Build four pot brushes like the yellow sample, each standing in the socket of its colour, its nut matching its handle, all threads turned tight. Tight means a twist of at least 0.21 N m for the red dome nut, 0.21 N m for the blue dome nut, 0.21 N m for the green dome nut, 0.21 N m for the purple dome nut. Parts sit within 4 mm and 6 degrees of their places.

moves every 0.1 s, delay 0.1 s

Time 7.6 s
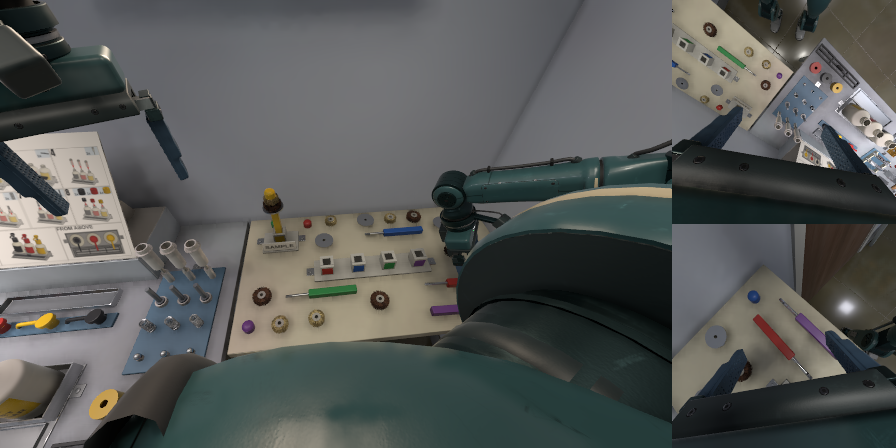C547 R583627331546585475452500412110e610542306 L439547305500600499414500449110e392503247 E469547

hold
hold
hold
R500498500500500500460
R499497500500500500460
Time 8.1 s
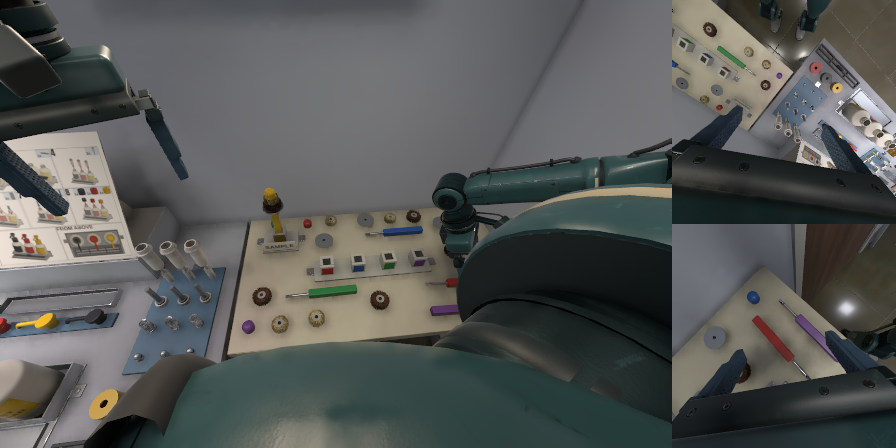C547 R583627331546585475452500412110e610542306 L439547305500600499414500449110e392503247 E469547

R496502501500499500460
R494508502500496500460
R497513502500486500460
R501513504500476499465
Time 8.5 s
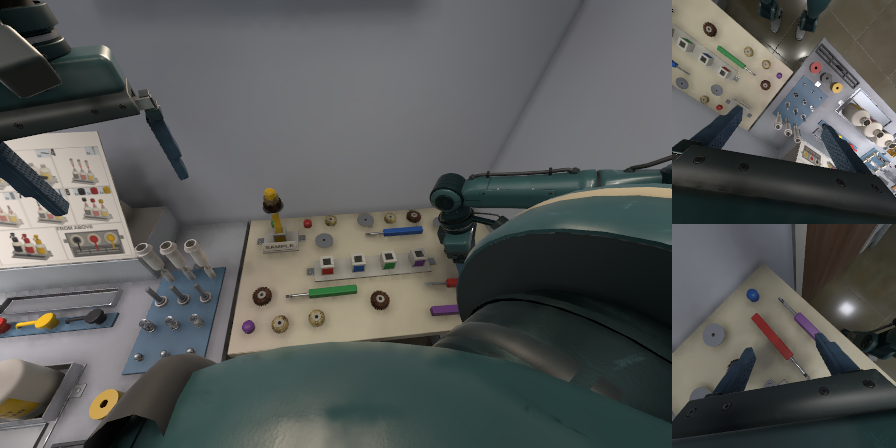C547 R582628331546585476454500411079e611549303 L440547305500600499414500449110e393503247 E469547

R503512503500472499500
R503511503500474500500
R503511503500479500500
R503511502500485500500
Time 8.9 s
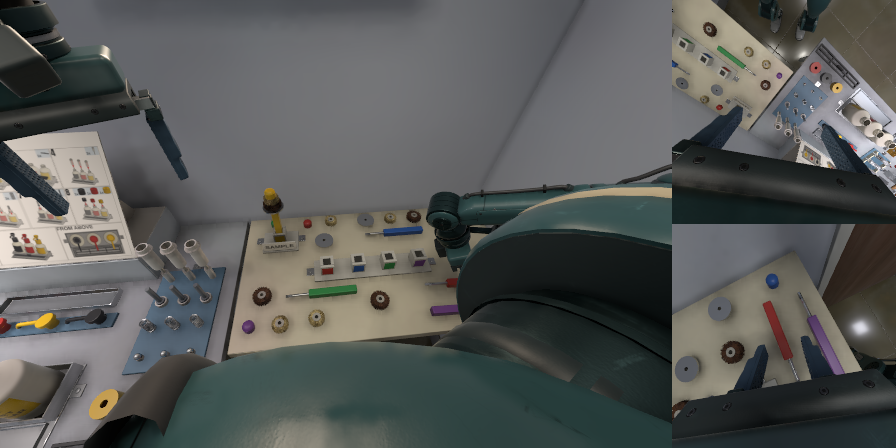C547 R583633332552585494489500401044e611550303 L439547305500600499414500449110e392503247 E469547

R502509501500493500500
R501505501500498500500
R501502500
hold
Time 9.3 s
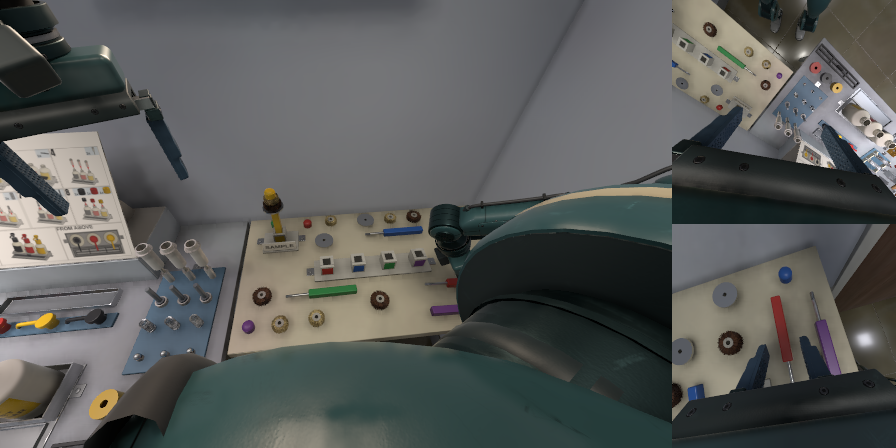C547 R584637333553585501503500400044e611551302 L439547305500600499414500449110e392503247 E469547

R500500500
hold
hold
R501505501
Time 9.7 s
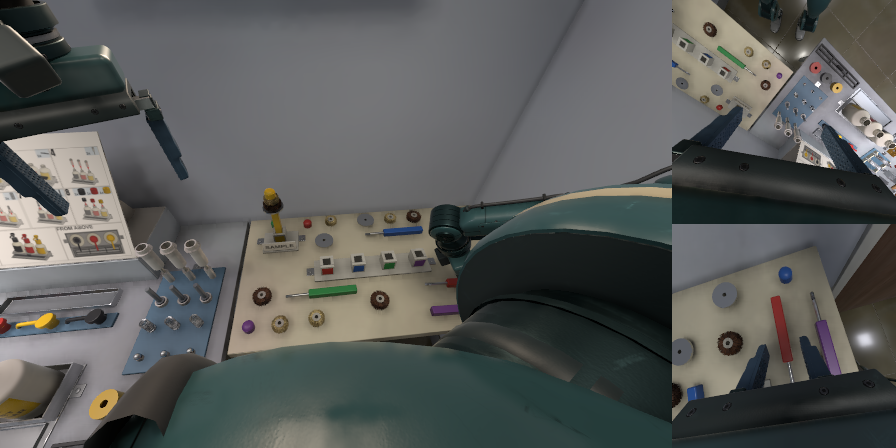C547 R584637333553585501503500400044e611550302 L439547305500600499414500449110e392503247 E469547

R502512502
R503520503
R505526504
R506527503
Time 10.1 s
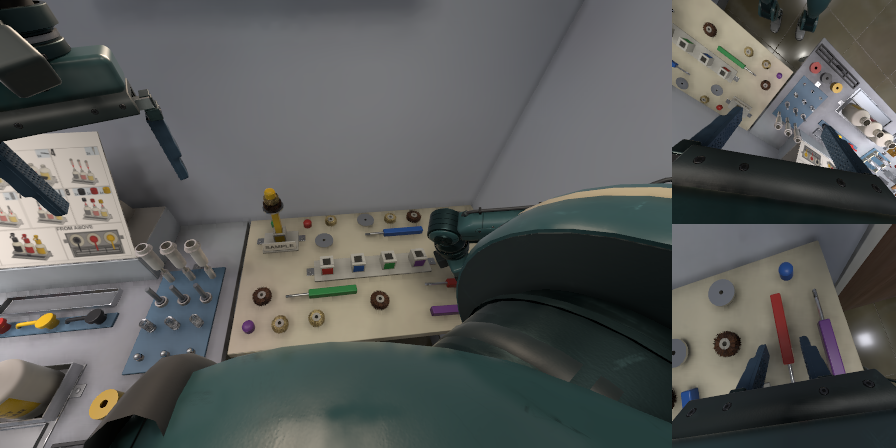C547 R585642334553585501503499400044e611556300 L439547305500600499414500449110e392503247 E469547

R506524501
R505518500
R503512500
R501506500
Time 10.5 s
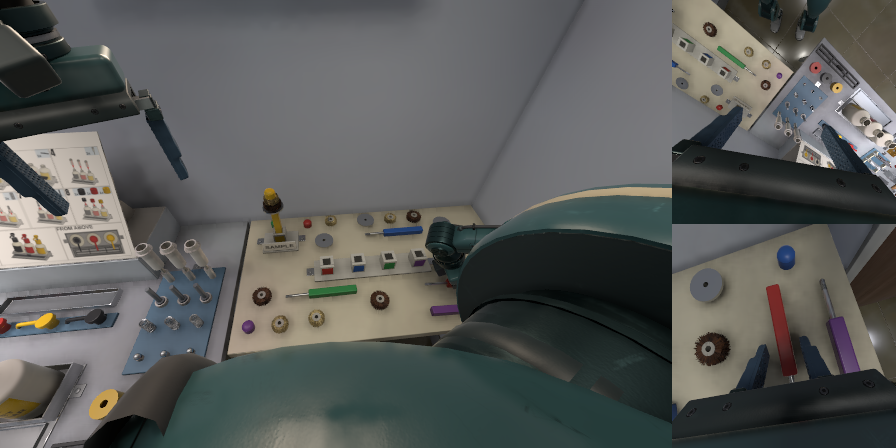C547 R587652334553585501503499400044e610565297 L439547305500600499414500449110e392503247 E469547

hold
hold
R500499500500500500460
R500500500500500500460
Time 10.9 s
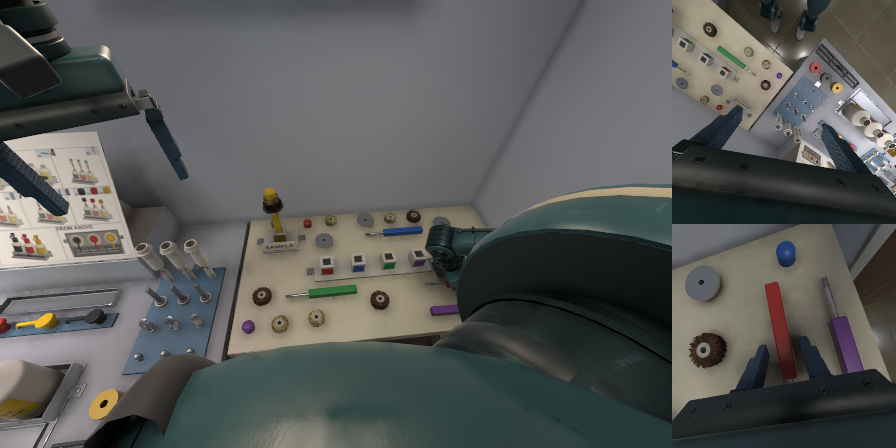C547 R587654334553585501503499400044e609566297 L439547305500600499414500449110e392503247 E469547

R500500500500500500460
hold
hold
hold
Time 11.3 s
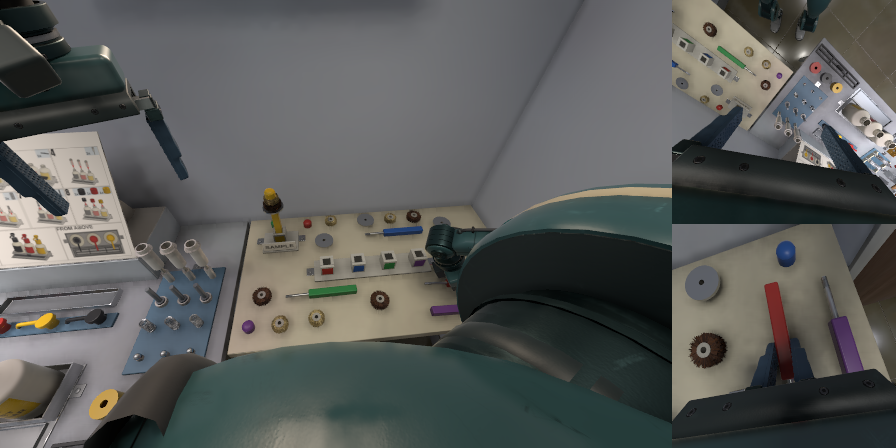C547 R587654334553585501503499400019e609566297 L439547305500600499414500449110e392503247 E469547

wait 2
R500495500
R500488500
R498474501
R495463501499500502500
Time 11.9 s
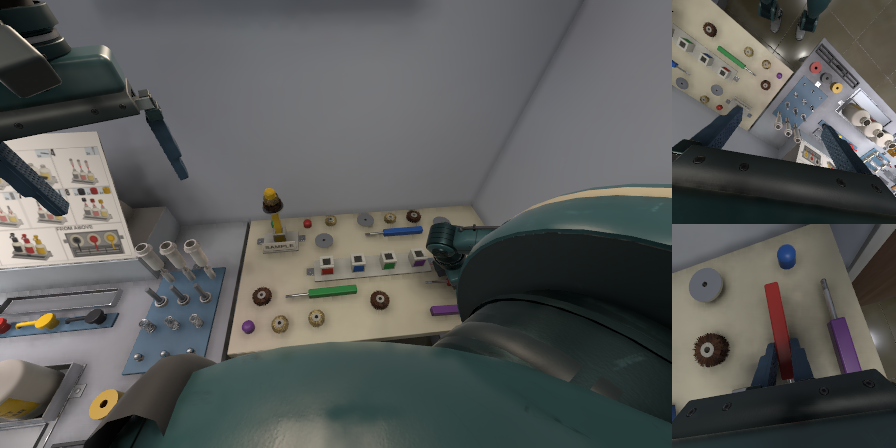C547 R587651334553585501503500400019e610563297 L439547305500600499414500449110e392503247 E469547

R488460501499499507500
R481464501499499512500e488420530
R475468501498500515500
R465473503498501520500
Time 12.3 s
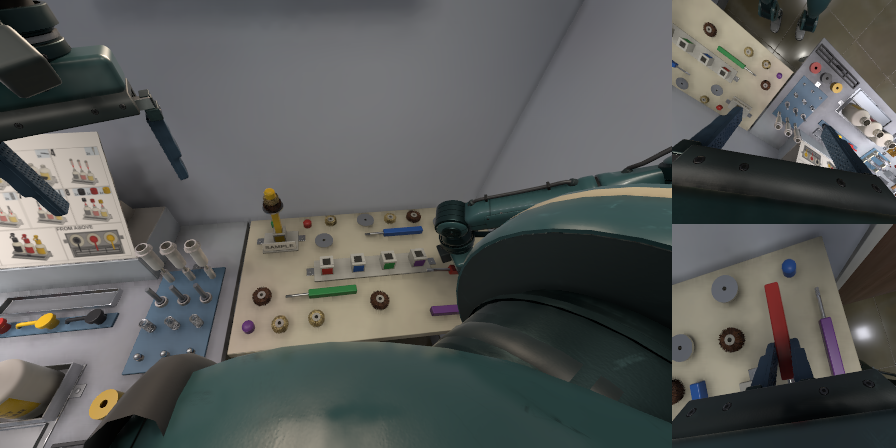C547 R583636335545590502505500400019e609539307 L439547305500600499414500449110e392503247 E469547

R454480504498500524500
R449486506498499526500
R447487507498499527500
R446487507498499527500
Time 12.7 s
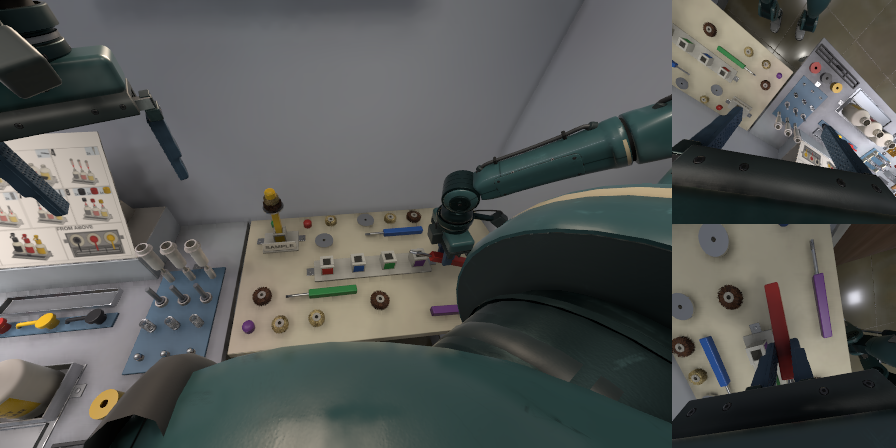C547 R565627337514599500505499400019e606522309 L439547305500600499414500449110e392503247 E469547

R446487506498499527500
R446487507498500528500
R447486507498500528500
R447484507499499527500
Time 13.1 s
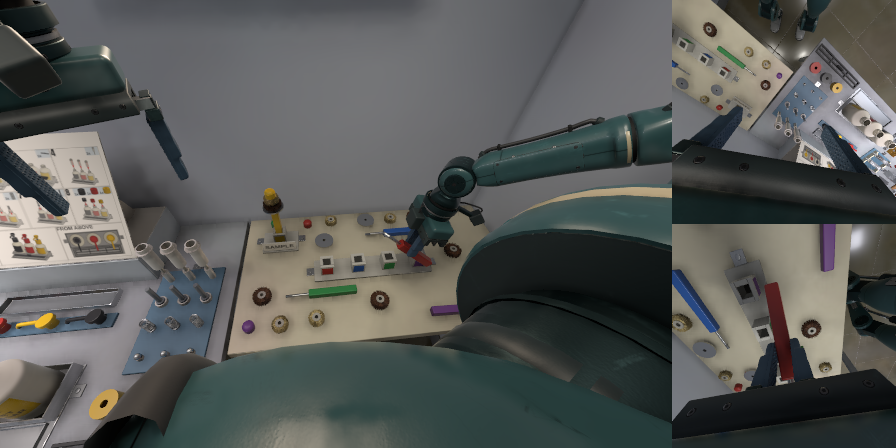C547 R542622340475597497506498400019e608526307 L439547305500600499414500449110e392503247 E469547

R447483507499499527500
R448484507498500526500
R448483507497500526500
R447483507498499526500
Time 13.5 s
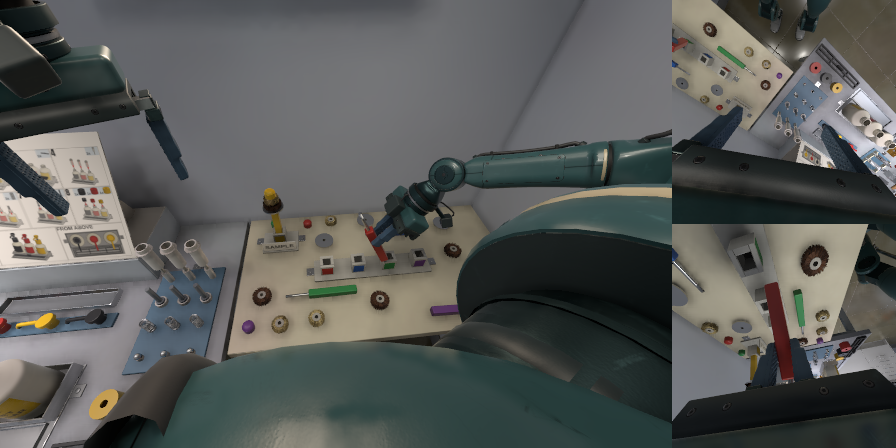C547 R520615343440580494508499400019e609541306 L439547305500600499414500449110e392503247 E469547

R449486507498499523500
R457498506499500516500
R468511504499500509500
R481520502500501505500
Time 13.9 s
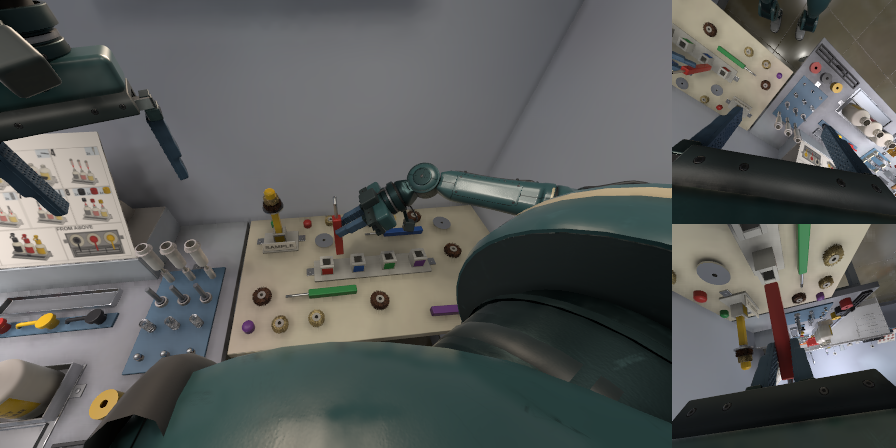C547 R499610346418557491510499400019e603565307 L439547305500600499414500449110e392503247 E469547

R492521501
R498515500500500500500
R500508500
hold
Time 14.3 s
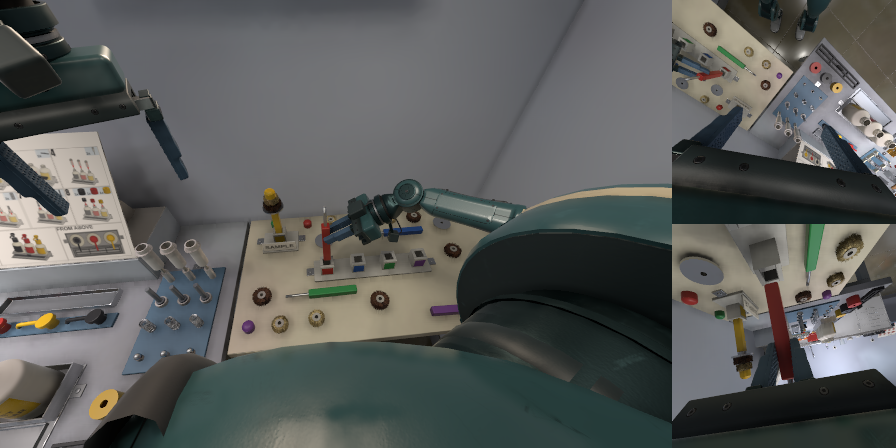C547 R493618346415553492509499400019e598574306 L439547305500600499414500449110e392503247 E469547

hold
hold
hold
R500502500
R500505500
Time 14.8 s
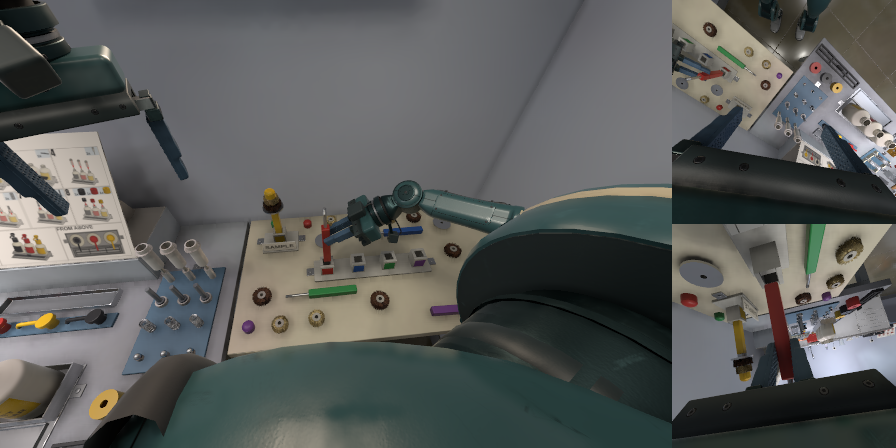C547 R493619346416553491509499400019e598575306 L439547305500600499414500449110e392503247 E469547

R500507500
R500508500
R500509499
R500509499
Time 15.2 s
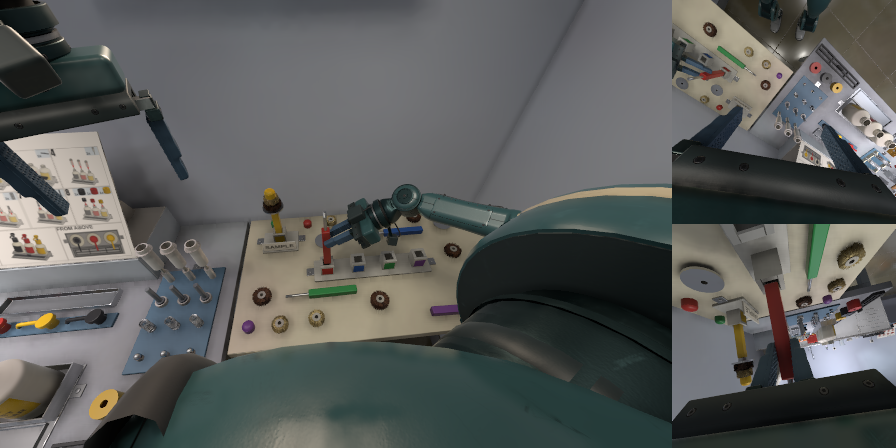C547 R493622346416553491510499400019e597576305 L439547305500600499414500449110e392503247 E469547

R500506500
hold
hold
R500503500
